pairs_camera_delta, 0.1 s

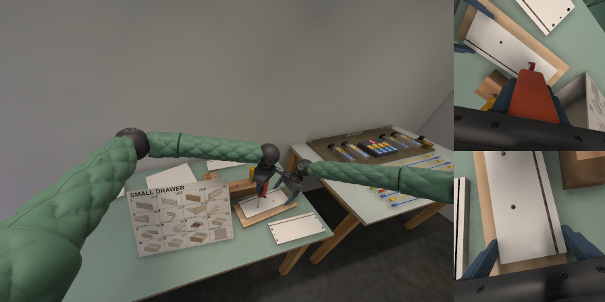R 307 251 908, -46 80 39, -37 -57 73, 100. L 164 176 754, 1 78 62, -70 45 -56, 42. Base. Camera 800, 0 -78 -62

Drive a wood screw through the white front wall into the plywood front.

R: position x=+0 y=+0 z=+0 rotation rx=+0.0 ry=+0.1 rz=+0.1 grip=-10 | L: position x=+0 y=+10 z=+8 rotation rx=-0.1 ry=+0.2 rz=+0.0 grip=-10 | base forward=+0 left=+0 turn_left=+0.0
